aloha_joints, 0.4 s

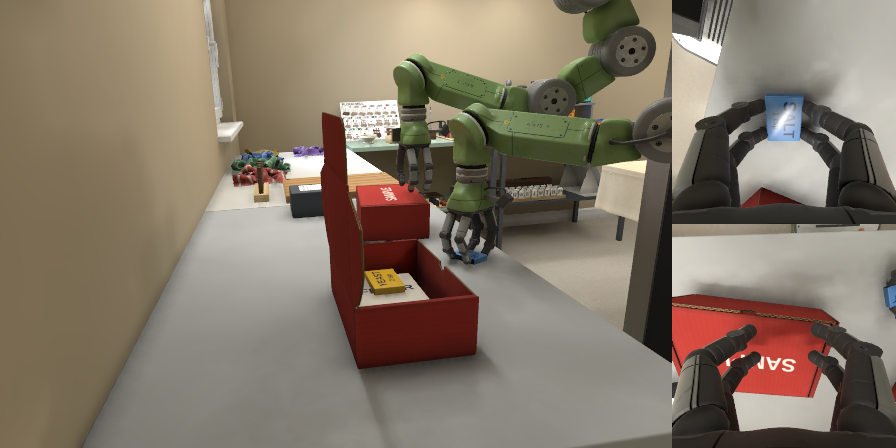R joints 15 -30 74 65 124 142 20, 428 -290 122, 0 0 -100, 0 100 0, 59, tips 18 -38 147, 18 37 146, -18 37 146, -18 -37 147. L joints -41 -13 49 61 40 -119 -72, 381 -66 14, 0 0 -100, 89 45 0, 37, tips 18 26 146, 18 -27 146, -18 -26 146, -18 27 146. Torso joints 759. Base. Camera 770 784 346, -13 -95 -28, -99 15 -4
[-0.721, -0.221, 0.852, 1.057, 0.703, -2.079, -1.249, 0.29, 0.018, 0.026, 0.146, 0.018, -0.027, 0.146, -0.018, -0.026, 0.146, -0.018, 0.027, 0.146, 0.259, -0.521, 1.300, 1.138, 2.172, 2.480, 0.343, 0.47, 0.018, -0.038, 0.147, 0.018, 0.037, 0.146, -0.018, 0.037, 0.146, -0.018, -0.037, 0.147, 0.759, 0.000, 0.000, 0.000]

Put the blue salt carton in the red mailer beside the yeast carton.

[-0.710, -0.287, 1.041, 1.070, 0.839, -2.299, -1.126, 0.18, 0.018, 0.018, 0.144, 0.018, -0.014, 0.143, -0.018, -0.015, 0.143, -0.018, 0.014, 0.143, 0.259, -0.522, 1.301, 1.139, 2.172, 2.480, 0.343, 0.48, 0.018, -0.038, 0.147, 0.018, 0.038, 0.147, -0.018, 0.037, 0.146, -0.018, -0.037, 0.146, 0.759, 0.000, 0.000, 0.000]
